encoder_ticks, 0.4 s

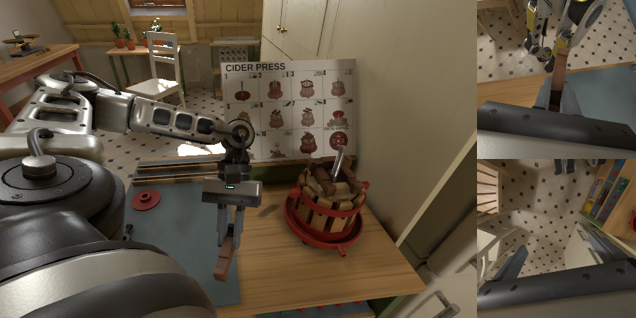R joints -16 133 37 102 -46 94 -146, 369 -283 429, 0 0 -100, 0 100 0, 110. L joints 71 84 -91 116 -61 84 -118, 243 286 142, -45 -46 -76, -62 78 -10, 19. Torso joints 430. Base. Head 52 37. Camera 94 68 538, 50 63 -60, 78 -62 0
1870,3564,2470,3209,1521,3114,385,110,2857,3006,1015,3369,1351,3007,707,19,430,0,0,2048,2635,2465

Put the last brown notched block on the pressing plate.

1870,3564,2470,3209,1521,3115,385,110,2883,3017,1073,3342,1415,2872,994,0,430,0,0,2048,2635,2465
